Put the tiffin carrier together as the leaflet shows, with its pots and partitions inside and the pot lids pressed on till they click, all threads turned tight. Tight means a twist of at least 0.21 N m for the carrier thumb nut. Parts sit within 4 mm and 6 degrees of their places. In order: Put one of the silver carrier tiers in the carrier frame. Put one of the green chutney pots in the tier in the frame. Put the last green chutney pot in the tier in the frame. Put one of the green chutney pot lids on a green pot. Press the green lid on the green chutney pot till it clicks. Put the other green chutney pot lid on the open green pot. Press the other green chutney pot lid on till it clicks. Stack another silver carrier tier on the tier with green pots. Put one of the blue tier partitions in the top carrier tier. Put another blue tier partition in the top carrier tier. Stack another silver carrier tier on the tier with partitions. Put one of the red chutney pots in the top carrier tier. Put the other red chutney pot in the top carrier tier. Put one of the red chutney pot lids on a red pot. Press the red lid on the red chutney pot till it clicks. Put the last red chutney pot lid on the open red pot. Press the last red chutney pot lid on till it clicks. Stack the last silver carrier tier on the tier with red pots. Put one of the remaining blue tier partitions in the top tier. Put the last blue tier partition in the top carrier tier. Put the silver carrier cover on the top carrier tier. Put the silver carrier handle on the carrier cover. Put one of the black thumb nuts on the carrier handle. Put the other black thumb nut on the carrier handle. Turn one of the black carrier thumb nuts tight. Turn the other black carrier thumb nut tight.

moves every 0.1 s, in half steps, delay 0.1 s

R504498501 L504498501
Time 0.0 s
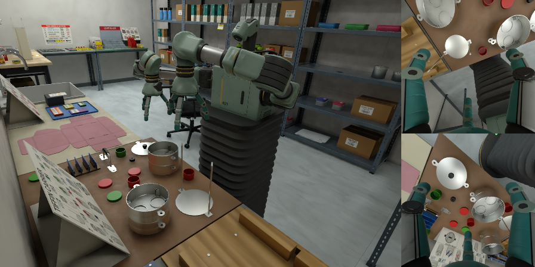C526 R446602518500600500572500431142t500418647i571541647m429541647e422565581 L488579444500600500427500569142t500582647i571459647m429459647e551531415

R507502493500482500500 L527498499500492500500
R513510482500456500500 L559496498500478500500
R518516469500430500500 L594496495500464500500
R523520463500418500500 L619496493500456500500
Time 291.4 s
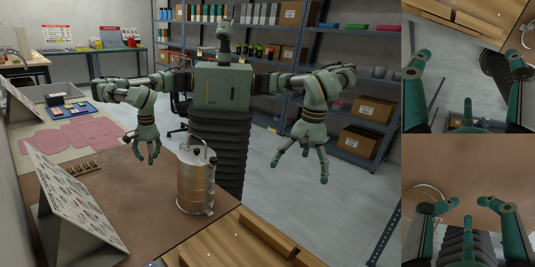C526 R454621444501600500460500592039t500473646i524514647m476514646e403568488 L579596402500600500400500500142t500581647i570460646m430459646e623541457

hold
R506496501
hold
hold
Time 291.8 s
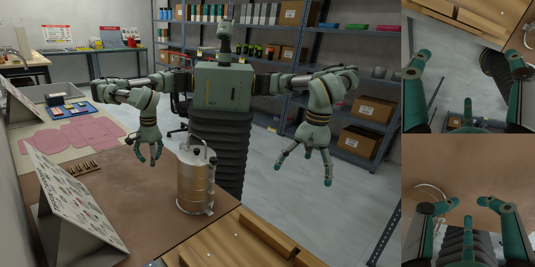C526 R456621442500600500460500592039t500473646i524514647m476514646e402568488 L582597400500600500400500500142t500581647i570460646m430459646e624541458

hold
hold
hold
hold
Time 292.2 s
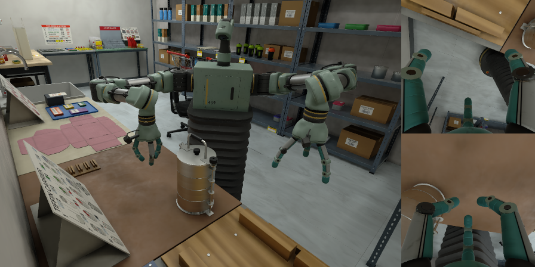C526 R455621443500600500460500592039t500473646i524514647m476514646e402568489 L580596401500600500400500500142t500581647i570460646m430459646e624541458

hold
hold
hold
hold
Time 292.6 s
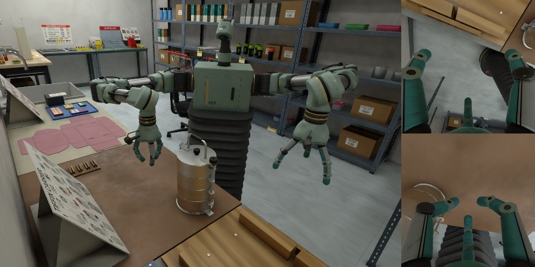C526 R456621443500600500460500592039t500473646i524514647m476514646e402568489 L581597401500600500400500500142t500581647i570460646m430459646e624541458

R468504510500498500500
R434512519500494500500
R397520528500492500500
R378524533500490500500
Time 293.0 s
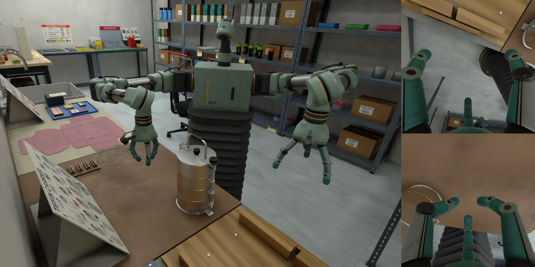C526 R448623445500600500458500591039t500473646i524514647m476514646e398568495 L581597401500600500400500500142t500581647i570460646m430459646e624541458

R370524536500490500500
R368526535500490500500
R368524535500490500500
R370526536500490502500
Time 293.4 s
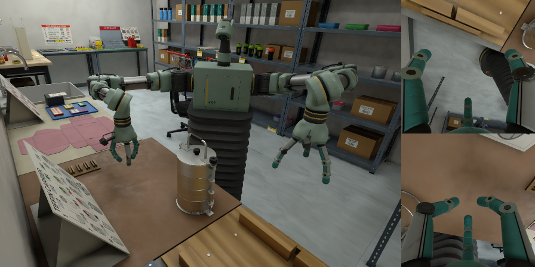C526 R426628450501600500453500588039t500473646i524514647m476514646e390569511 L580596401500600500400500500142t500581647i570460646m430459646e624541458

R370524536500490502500
R370524536500490502500
R370524536500490500500
R370524536500490500500
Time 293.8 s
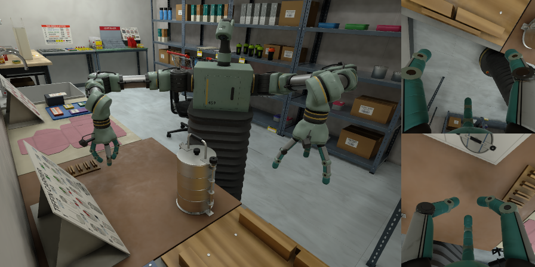C526 R404632456500600500448500585039t500473646i524514647m476514646e386570524 L581596401500600500400500500142t500581647i570460646m430459646e624541458

R370526536500490500500
R370524534500490502500
R370524534500490502500
R370524534498490502500
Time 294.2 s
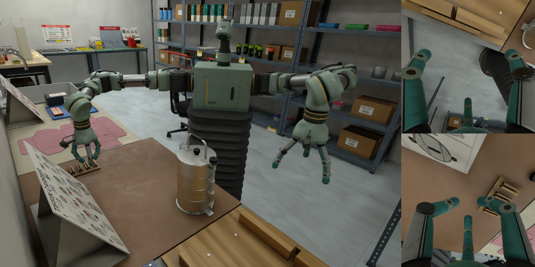C526 R383637461501600501443500582039t500473646i524514647m476514646e384570531 L580596401500600500400500500142t500581647i570460646m430459646e624541458

R370524536498490502500
R370524536498490502500
R370524536500490502500
R372522534500490502500
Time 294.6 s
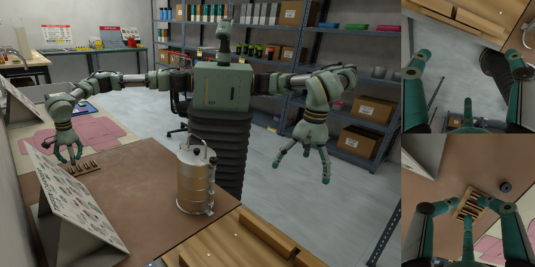C526 R361641466501600500438501579039t500473646i524514647m476514646e384571533 L580596401500600500400500500142t500581647i570460646m430459646e624541458

R378522533500492502500
R393518530500492502500
R429510522
hold
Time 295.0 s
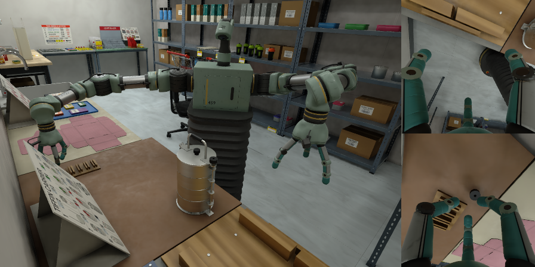C526 R343645471501600500435500576039t500473646i524514647m476514646e385573526 L580596401500600500400500500142t500581647i570460646m430459646e624541458

R491498504
R502496502
hold
hold
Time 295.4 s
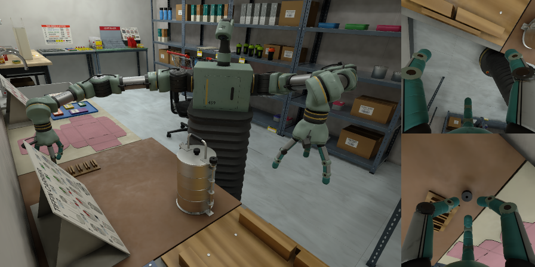C526 R341645471500600500435500576039t500473646i524514647m476514646e385574526 L581596401500600500400500500142t500581647i570460646m430459646e624541458

hold
hold
R504496501
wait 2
R504514499
R507532495
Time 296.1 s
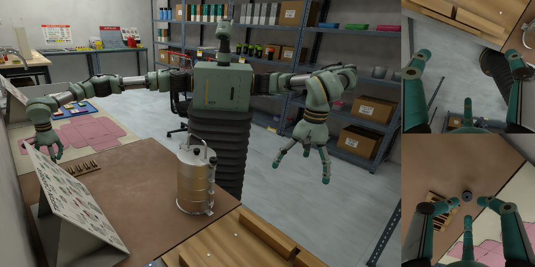C526 R341645471500600500435500576039t500473646i524514647m476514646e385574526 L580596401500600500400500500142t500581647i570460646m430459646e624541458

R507550495
R505554497
R502546500
R502536502
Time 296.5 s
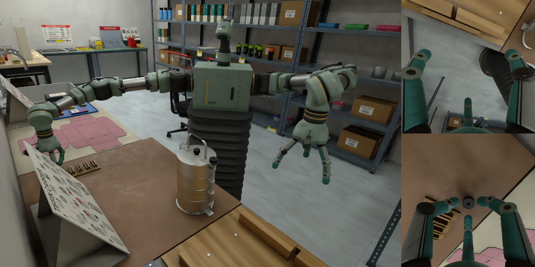C526 R342654470500600500435500576039t500473646i524514647m476514646e386577523 L580596401500600500400500500142t500581647i570460646m430459646e624541458

hold
R503508505
hold
hold
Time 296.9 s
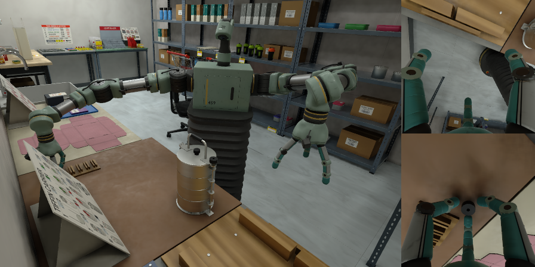C526 R342657470500600500435500576039t500473646i524514647m476514646e387579522 L580596401500600500400500500142t500581647i570460646m430459646e624541458

hold
Rt500503500i496498500m503498500
Rt500511500i489494500m510494500
Rm510494500
Rt500502500i496498499m503498499
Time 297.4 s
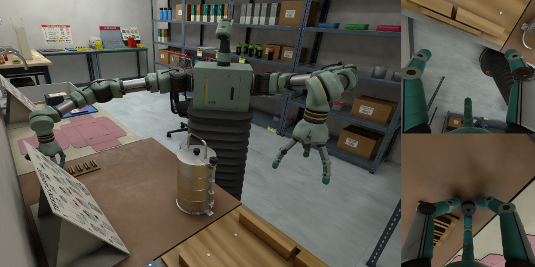C526 R342657470500600500435500576027t500479646i519511647m481511647e387579522 L580596401500600500400500500142t500581647i570460646m430459646e624541458

Rt500504498i492496496m507496496
Rt500509496i487493493m512493493
R504492501t500511495i487492493m514493493
R508474501
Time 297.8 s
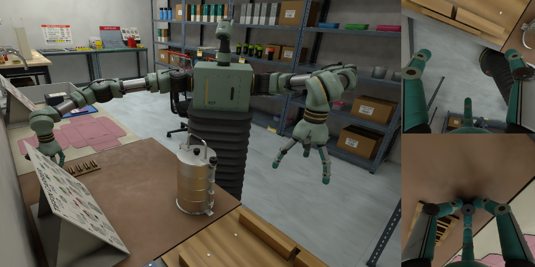C526 R342657470500600500435500576022t500481646i516509646m483509646e387579522 L580596401500600500400500500142t500581647i570460646m430459646e624541458

R516452499500502500500m513494494
R541428497500506500500
R571416490500508500500i487492493
R598418487500510500500
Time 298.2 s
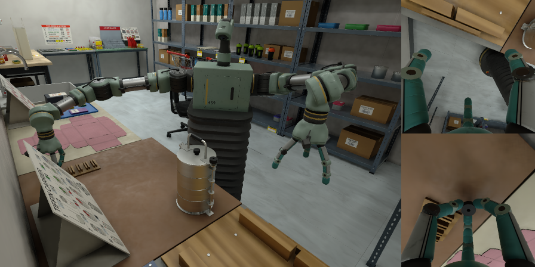C526 R345650470500600500436500577021t500482646i516509646m483509646e385574528 L580596401500600500400500500142t500581647i570460646m430459646e624541458

R617426484500510500500
R627436482500512500500
R632442479500512498500
R632446479500512498500
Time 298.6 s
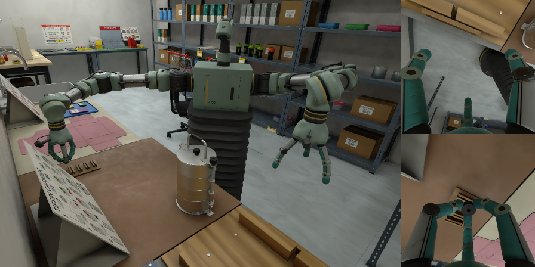C526 R363639467499600500441500580021t500482646i516509646m483509646e384571535 L581596401500600500400500500142t500581647i570460646m430459646e624541458

R631446481500510498500
R633446481500510500500e501488482
R633446481500510500500e503486470 Le494498497
R633446481500510500500
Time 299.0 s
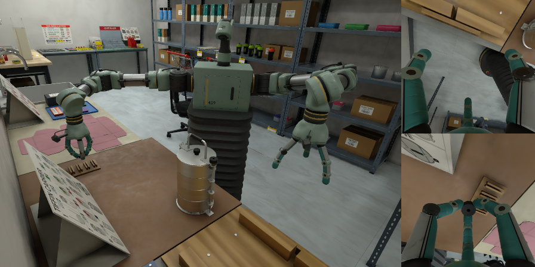C526 R384630463499600500446500584021t500482646i516509646m483509646e384569534 L580596401500600500400500500142t500581647i570460646m430459646e624540457

R633448481500510498500
R633448481500510498500
R631448481500512498500
R631448481500512498500
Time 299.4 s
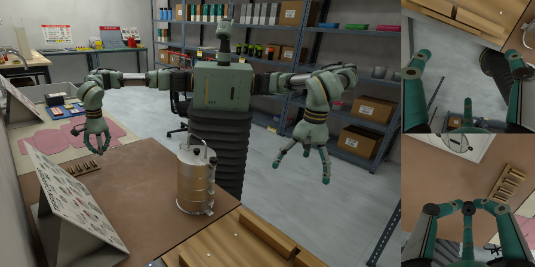C526 R406622460500600500451500587021t500482646i516509646m483509646e385567526 L581596401500600500400500500142t500581647i570460646m430459646e624540458

R633446481500512498500
R633446481500510500500
R633446481500510500500
R631448481500510500500
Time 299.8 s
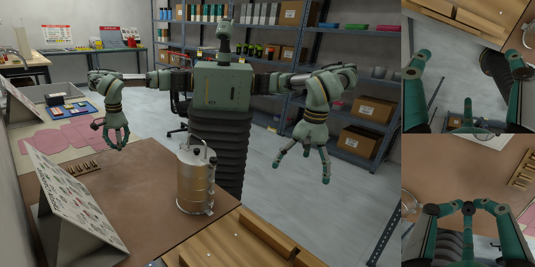C526 R427614456500600500456500590021t500482646i516509646m483509646e389565512 L580596401500600500400500500142t500581647i570460646m430459646e624540458

R633448481500510498500
R633446481500510498500
R633446481500512498500
R631446481500512500500m512495495
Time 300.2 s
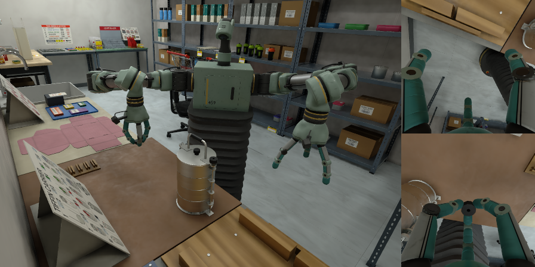C526 R448606452500600500462500592021t500482646i516509646m483509646e398562495 L581596401500600500400500500142t500581647i570460646m430459646e624540458

R631448481500512500500
R631448481500510500500
R631448481500510500500
R623450483500510500500
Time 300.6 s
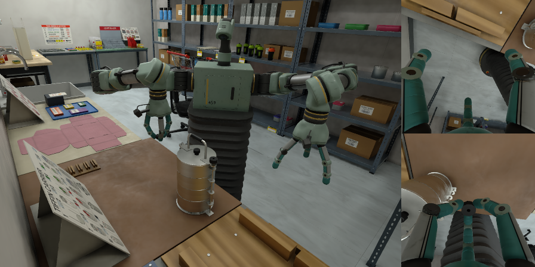C526 R470598449500600500468500595021t500482645i516509646m483510646e412556479 L581596401500600500400500500142t500581647i570460646m430459646e624540458

R608456487500508498500
R572470493500506498500
R539484497
hold
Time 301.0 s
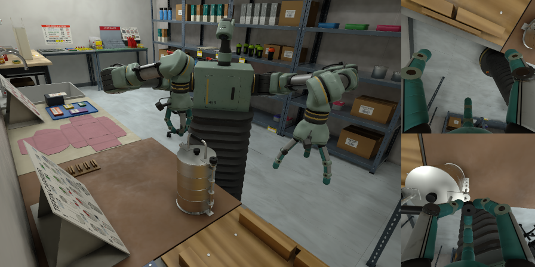C526 R486591446500600500472500596021t500482645i516509646m483510646e424553470 L581597401500600500400500500142t500581647i570460646m430459646e624540458

hold
hold
hold
hold
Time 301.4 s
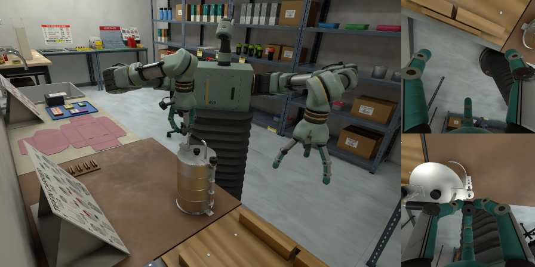C526 R487591446500600500472500596021t500482645i516509646m483510646e424553470 L581596401500600500400500500142t500581647i570460646m430459646e624540458

hold
R497498504
R495498503
hold
hold
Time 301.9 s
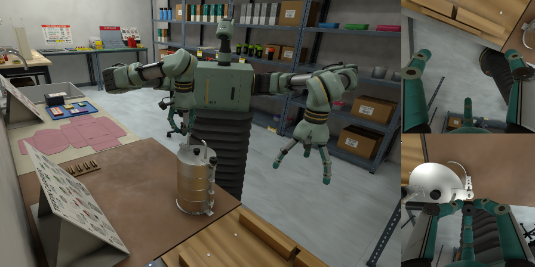C526 R487591446500600500472500596021t500482645i516509646m483510646e424553470 L581596401500600500400500500142t500581647i570460646m430459646e624540458

hold
hold
R499518504
R499538504500498502500
R497548504
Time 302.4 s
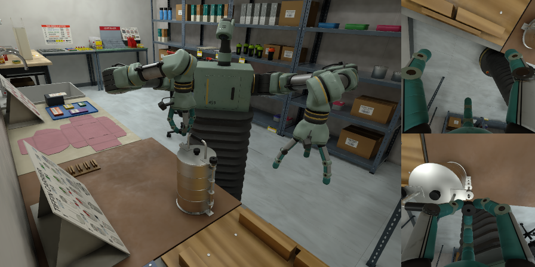C526 R486594446500600500472500596021t500482645i516509646m483510646e423554470 L581596401500600500400500500142t500581647i570460646m430459646e624540458

R498542502
R500534502498500500500
R500528502498508500500
R500520502498546500500
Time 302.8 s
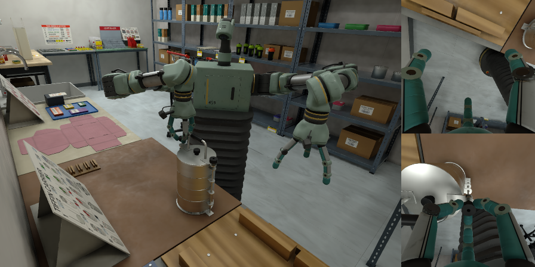C526 R486601446499600500472500596021t500482645i516509646m483510646e423559470 L581597401500600500400500500142t500581647i570460646m430459646e624540458

R500508502500592500500
R500500502500628498500
R500498502500644498500
R500498502498646500500e505524495
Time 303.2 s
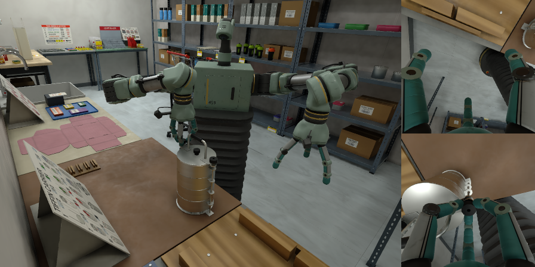C526 R486602446500600500530500595021t500482645i517509646m484511646e423564469 L581596401500600500400500500142t500581647i570460646m430459646e624540458

R501498504500640500500e505508497
R501498504500602500500
R502498502500558500500
Rt500508497i487494494m509494496
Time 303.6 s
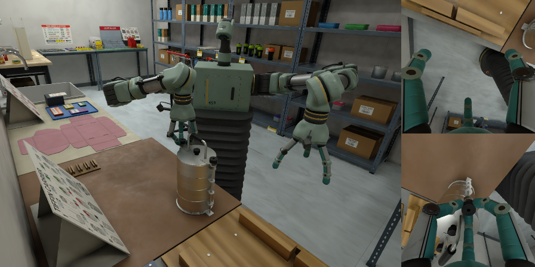C526 R486602446500600500581500559021t500481646i517508646m485510646e423565469 L581597401500600500400500500142t500581647i570460646m430459646e624540458

Rt500509496i485494493m510493495
Rt500508497i486495494m508493496
Rt500509496i485494493m510493495
R500496502t500505498i492497497m505497498 L495486515500496500500t500492499i492504500m508505500
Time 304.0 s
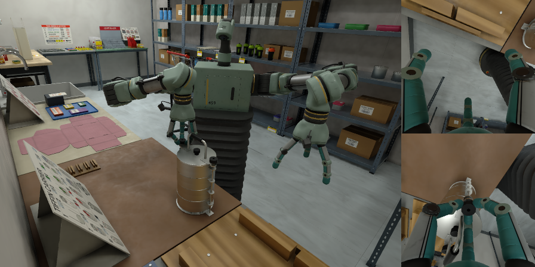C526 R486602446500600500582500557022t500481646i517509646m484509646e424565468 L581596401500600500400500500142t500581647i570460646m430459646e624540458

Rt500500499i500499500m500501500 L487466536500490500500t500489499i489506500m511507500
Rt500498500i502500500m499501500 L478448565500482500500t500489499i489506500m510506500
Rt500497500i502501500m498502500 L468438590500476500500t500492500i490506500m510506500
R501486504500498500500t500497500i503501499m497502499 L461440607500472500500t500494500i490506500m510506500
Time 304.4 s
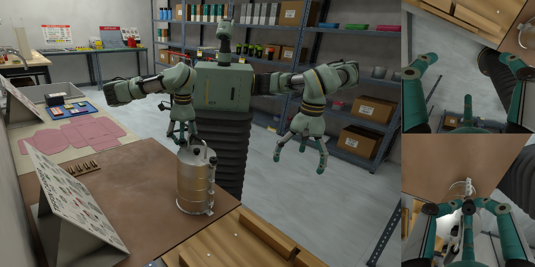C526 R486602446500600500582500557026t500479646i520509647m483511646e424565468 L578590409500600500400500492118t500568646i557467647m442466647e627537461

R499470504500492500500m498502500 L453442616500470500500t500495500i490506500m510506500
R500460502500478500500i502501500m498501500 L441450611500470500500t500494500i490506500m510506500
R500464502500456500500t500499500i501502500m498501500 L424458598502468500500t500493500i490506500m510506500
R500474502500436500500t500499501m498500501 L402474572502470500500t500492500i490506500m510506500
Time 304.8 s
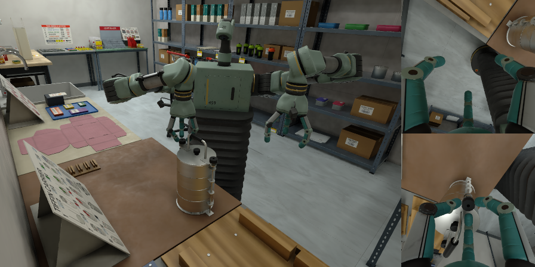C526 R486597446500600500576500565031t500477646i522511646m481512646e424560469 L569582426500600499403500476094t500560647i545474647m454474647e629532464

R500480502500424500500t500498501 L383490538502470500500t500491500i490506500m510506500
R498480502500420500500 L376508502502470500500t500491500i489506500m510506500
R498480502500422500500i500501500m499500500 L372518475502470500500t500491500i489506500m511506500
R500480502500422500500 L375526461500470500500t500491500i489506500m511506500
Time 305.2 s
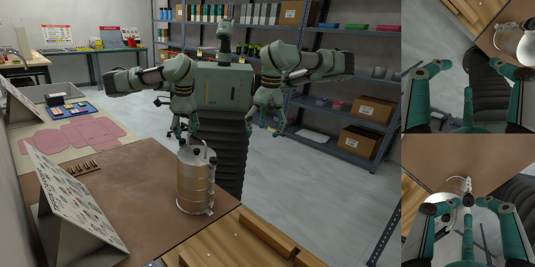C526 R486594446500600500542500591033t500475647i522512646m479512647e423555470 L550582429500600500409500459069t500550647i533481647m466481647e614531457

R501480504500422500500 L378528456500470500500t500488500i489506500m511506500
R501482504500420500500 L378530454498470502500t500488500i489506500m511506500
R501486504500420500500 L380530454498470502500t500488500i489506500m511506500e370534465
R501492504500434500500 L384528455498472502500t500488500i495503500m510505500
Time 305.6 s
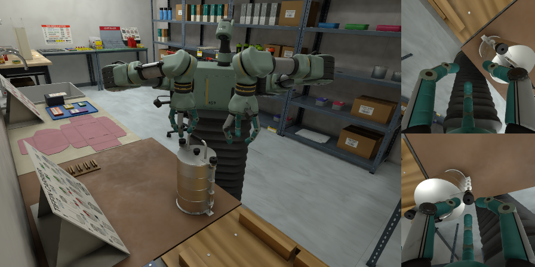C526 R486592446500600500498500600034t500475647i522512646m478512647e423550471 L530587422500600500417500444040t500536647i521488647m478488647e594534450

R501496504500458500500 L394526459500474502500t500488500i495503500m505503500
L416520469500480502500t500488500i497502500m503502500
L450512483t500498500i496502499m503502499
L481502495498494500500t500493497i488507495m511507495
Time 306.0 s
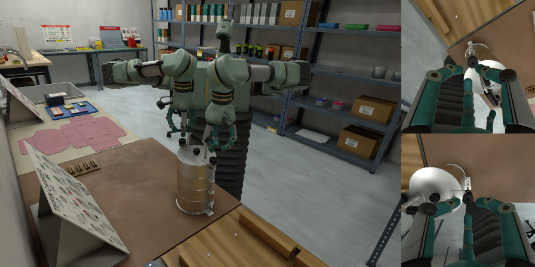C526 R486592446500600500480500598034t500475647i522512646m478512647e423548471 L514591416500600501424501435024t500523647i516491647m484491647e577538448

L500498500t500497499i499501499m501501499
Lt500491497i492505496m508504496
Lt500500501i505497502m495497502
Li501499501m499499501
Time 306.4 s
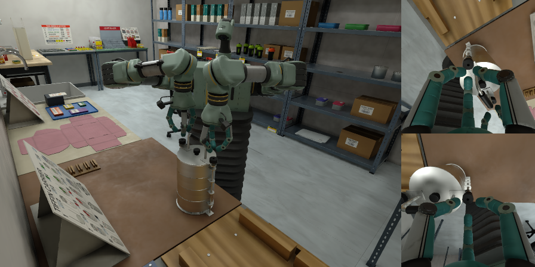C526 R486591447500600500480500598034t500475647i522512646m478512647e423548471 L514591415500600500425500434010t500517645i510495644m491494644e576538448

Lt500496498i494503497m505503497
Rt500505500i496498500m505497500 L502500502t500500501i501500500m499500500
R502502502500498500500 L502504498500498500500t500495498i495503497m505503497
R502506502500496500500t500505500 L503506496500496500500t500493498i493504496m508504496
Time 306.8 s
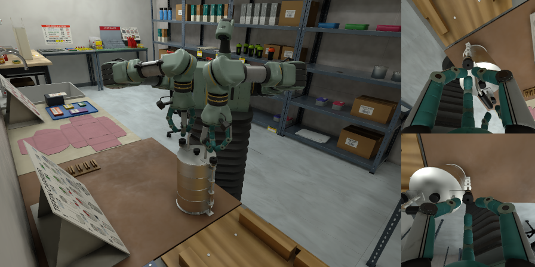C526 R486591446500600500480500598028t500479647i519511646m481511647e423548471 L514591415500600500425500434009t500517645i509495644m491495644e576539448

R502510502500494500500t500504500i496498500m504498500 L502510498t500501502i506497503m494497503
R502510502500494500500t500502499i497498499m503498498 L502510500500494502500t500504503i508495504
R502508502500494500500t500508497i490494496m511494495 L502510502500494502500
R504506503t500502499i498499499m503498499
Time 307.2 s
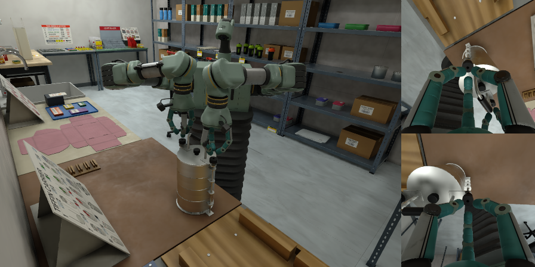C526 R486593446500600500477500597017t500483646i515509645m486508645e423550471 L514593414500600500427500431016t500517647i514492646m486492646e576540448

R504502503t500506498i493496497m507496497
Rt500497502i503502503m495503503
hold
hold
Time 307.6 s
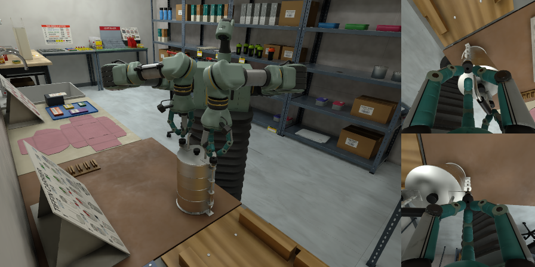C526 R486594446500600500476500597014t500484646i513508646m487507646e422550471 L514594414500600500428500431019t500518647i515491646m485492646e576540448

hold
hold
Ri501500500
R504496503 L504498503
L506498503
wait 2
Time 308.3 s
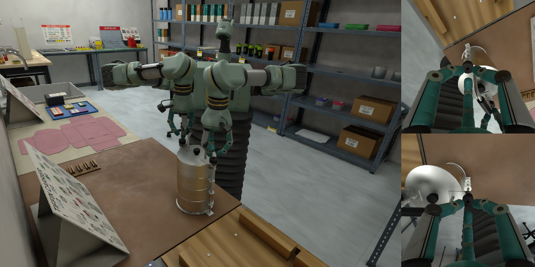C526 R486594446500600500476500597019t500483647i515509647m485509647e423550471 L514594414500600500428500431019t500518647i515491646m485492646e577540448

hold
R504500503500498500500 L501502504500498500500
R504506503500494500500 L501506504500494500500
R504516503500486500500 L501516504500486500500
R504524503500480500500 L502522502500480500500
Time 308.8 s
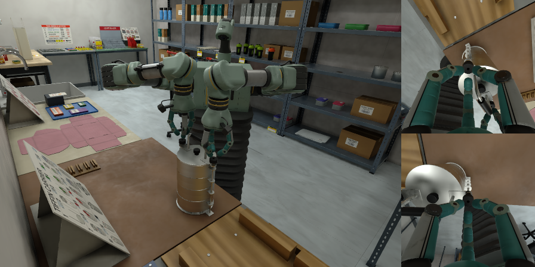C526 R486595446500600500474500597019t500483647i515509647m485509647e423550471 L514595414500600500429500429019t500518647i515491646m485492646e577541447

R502526502 L504526503
R502522502500498500500 L504524503500498500500
R502514502500546500500e499532494 L504514503498546500500
R502506502500598500500 L504506503498598500500
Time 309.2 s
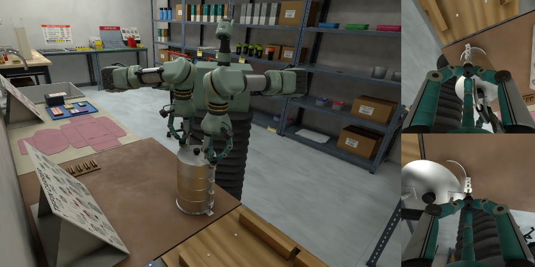C526 R486599446500600500468500595018t500483647i515508647m485509647e422553471 L514599415500600500434500425019t500518647i515491646m485492646e577544447

R504504501500638500500 L504506501498638500500
R504504501500656500500 L504504501500656500500m500497501
R504504501500660500500i500503501 L502504498500660500500
R504502501500654500500 L504504501500654500500m499496502
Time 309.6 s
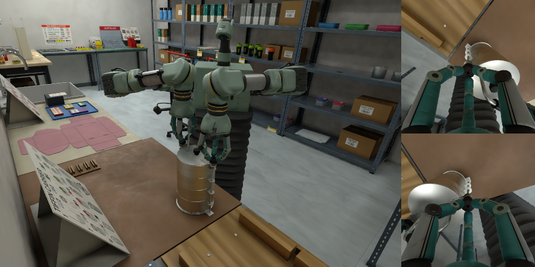C526 R486599447500600500538500592018t500483647i516507646m485509647e423559469 L514599415500600500401500487018t500518647i515490646m485494645e577541447

R502496500500612500500i499504501 L502498500500612500500t500499499i501501500m499495502
R502492500500556500500 L504492501500556500500
R502490500500474500500i499505501e500496500 L502490500500474500500
R504492503500410500500 L504490503500408500500e497514495
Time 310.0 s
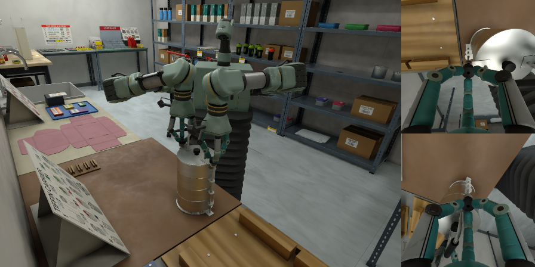C526 R486598446500600500582500557019t500483647i515510647m485509647e424561469 L514599414500600500410500543020t500517646i515491646m484490647e576539448

R503494505500364500500i501500500 L503494505498364500500m500501499
R503496505500346500500i501498500 L503496505500346500500m500502499
R502496502500342500500 L503498505500342500500i499500500
R502498502500348500500 L502498502500348500500
